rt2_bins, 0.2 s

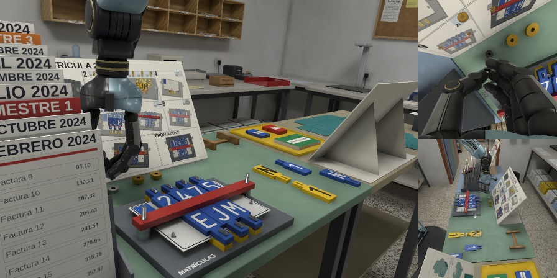R 726 357 79, -1 1 -100, -30 -95 -1, 0, tips 0 -10 175, 30 4 177, 0 11 178, -30 4 177. Base. Camera 97 511 335, 82 -49 -29, -49 -87 9

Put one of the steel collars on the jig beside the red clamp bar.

0 98 113 136 125 128 130 254 128 128 128 128 128 128 128 128 128 128 128 128 128 128 128
